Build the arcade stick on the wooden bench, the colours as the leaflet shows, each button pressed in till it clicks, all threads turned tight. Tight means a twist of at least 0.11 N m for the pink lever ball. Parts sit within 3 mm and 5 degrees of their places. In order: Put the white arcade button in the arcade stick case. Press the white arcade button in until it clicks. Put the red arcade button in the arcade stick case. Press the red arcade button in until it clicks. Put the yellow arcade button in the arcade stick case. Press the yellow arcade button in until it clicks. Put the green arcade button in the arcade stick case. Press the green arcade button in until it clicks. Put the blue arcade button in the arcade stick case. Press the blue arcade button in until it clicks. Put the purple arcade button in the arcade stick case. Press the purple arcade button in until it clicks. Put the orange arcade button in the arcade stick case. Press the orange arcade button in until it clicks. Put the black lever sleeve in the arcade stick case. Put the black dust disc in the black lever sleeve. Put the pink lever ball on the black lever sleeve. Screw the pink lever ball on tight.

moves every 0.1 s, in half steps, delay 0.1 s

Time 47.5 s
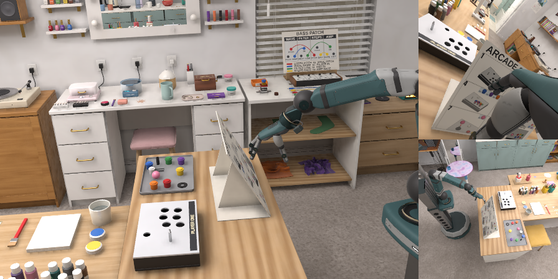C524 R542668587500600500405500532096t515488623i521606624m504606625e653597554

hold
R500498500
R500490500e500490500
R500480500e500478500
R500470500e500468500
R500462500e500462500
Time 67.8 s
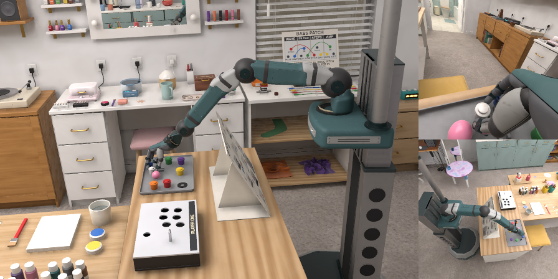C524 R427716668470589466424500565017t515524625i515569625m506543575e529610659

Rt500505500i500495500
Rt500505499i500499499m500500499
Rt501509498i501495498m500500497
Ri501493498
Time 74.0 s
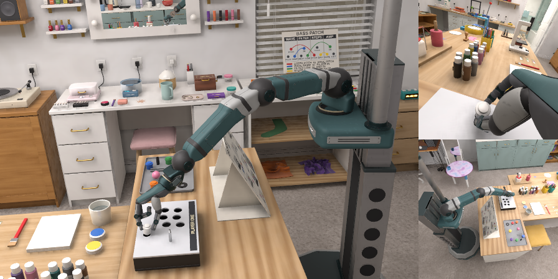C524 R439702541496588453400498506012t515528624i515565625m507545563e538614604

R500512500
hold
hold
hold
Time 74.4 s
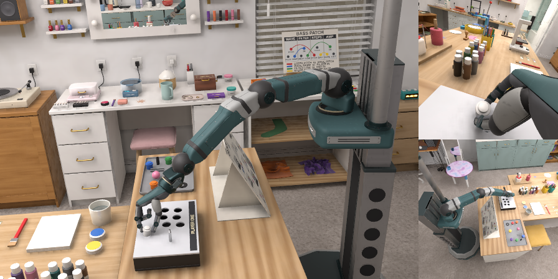C524 R439704541496588453400498506011t515529624i515564625m507545563e538616604

R500502500t500508498
R500506500
R500508500
R501506502t501506499i501495499
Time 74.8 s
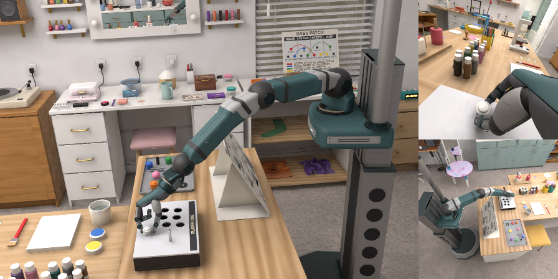C524 R439705541496588453400498506010t515529624i515564625m507545563e538617604

Rt500502500i500498500
Rt500499500i500501500
R500500500t500497500i500502500
Rt500495500i500503500
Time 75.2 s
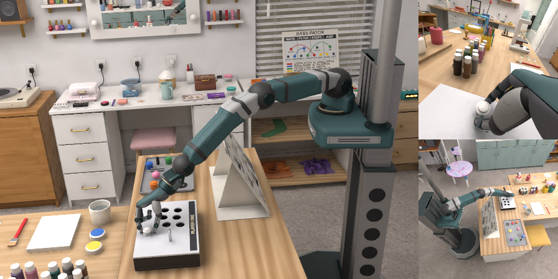C524 R439705541496588452400498506012t515528624i515566626m507545563e538617604

hold
hold
hold
Rt500498500
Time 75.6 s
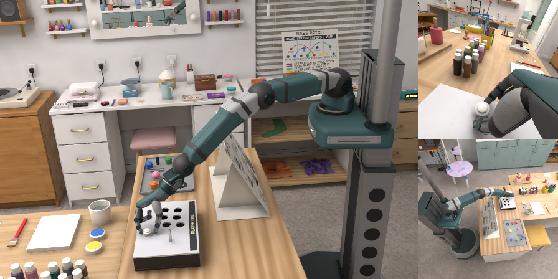C524 R439705541496588453400498506018t515524624i515569626m507545563e538617604

Ri500500499
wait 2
R500498500
R503484501500502496500
R506472499502502492500t500500499
R512474497503502486500t500501500
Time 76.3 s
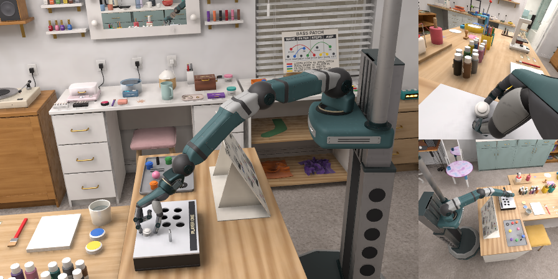C524 R439704541497588452400499506019t515523624i515569625m507545563e538616604

R516488495505504481500m500499504
R516494495506506478500i500501501m500499506
R515498498504506479500t500499500m500500506
R509502499502504487500t500499500m500500506
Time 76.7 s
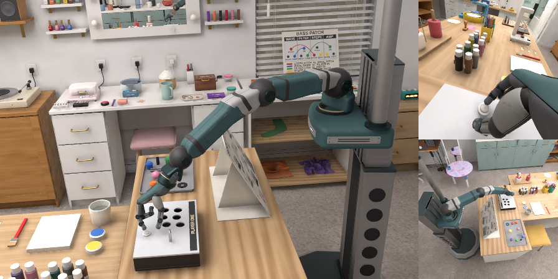C524 R443701540506589455401512509018t515523624i515569625m507544566e538615603

R504508500m500500505
R502516499m500499503
R500520500m500500502
R501524502i500501500
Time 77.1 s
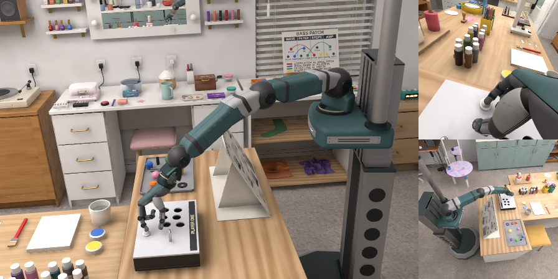C524 R444702540510589456402517511019t515523624i515570625m507543573e538617603

R502530499
Ri499504500
R508526498i499506501
Ri498508502
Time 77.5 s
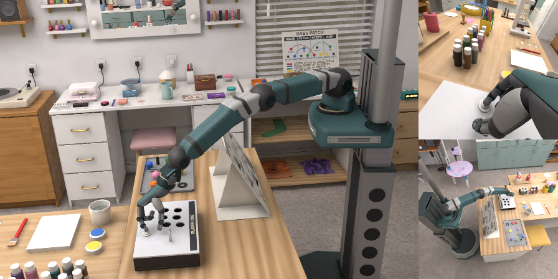C524 R443702540509589455402515511017t515523624i516566624m507543573e538619603

Ri498509502
R509520499t500495500i497516502m500500501
R510494508504500495500i497517502
R509468523i497518501
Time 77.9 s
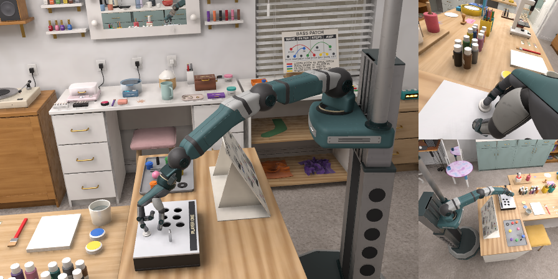C524 R443702540509589455402515511018t515522624i516566624m507543573e538618603

R503458556504500500500t500498500i497515500
R507462586507500503500i501498500
R509482604508500505500i502493500
R506502608508500505500i502492500
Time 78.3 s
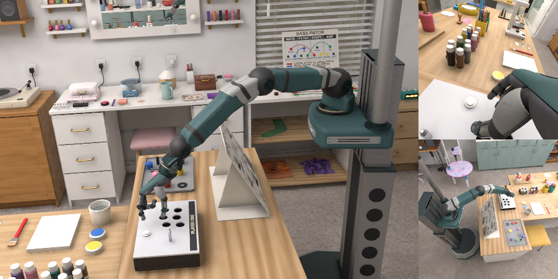C524 R445696551509591458402515512031t515518624i513585625m507543574e538603608

R505512609509502504500
R506512611509502504500i500498500
R507512610509502504500
R507514610509502504500
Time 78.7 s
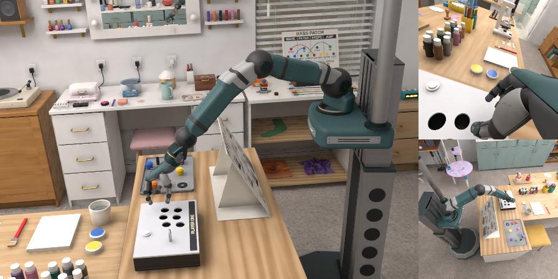C524 R446697574504593464401510514028t515517624i515577626m507543574e538592617

R505514609509504504500
R506514611509504504500
R506512611511504503500
R506514611511504503500
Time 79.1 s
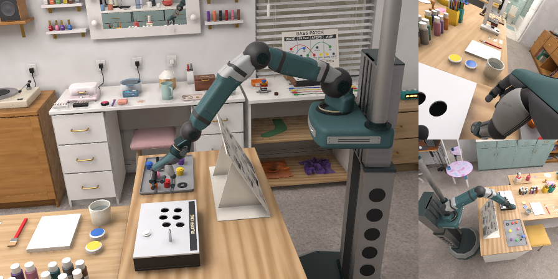C524 R447700597500595470402506517028t515517624i515576626m507543574e537587627

R506512611511504503500
R506512611510506501500
R506512611510506501500
R505514606510506501500
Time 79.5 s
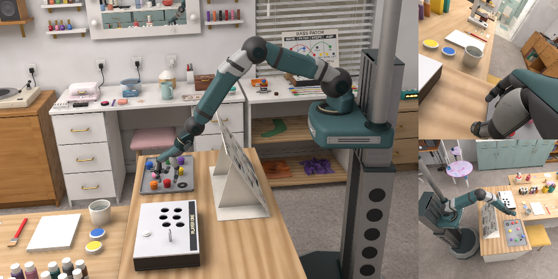C524 R449703621498597477402503520028t515517624i515576626m507543574e536585637

R505512590508504502500
R504510570505504501500
R503504540504502500500
hold
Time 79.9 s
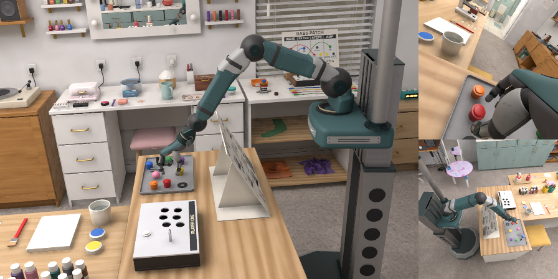C524 R450705639496598482403500524028t515517624i515576626m507543574e535585645

hold
hold
R491522496
R480544491500498500500
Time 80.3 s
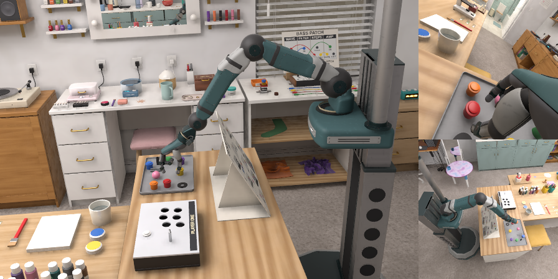C524 R450705641496599483403500524028t515517624i515576626m507543574e535585646

R478552487
R482540490501498502500
R491522496
hold
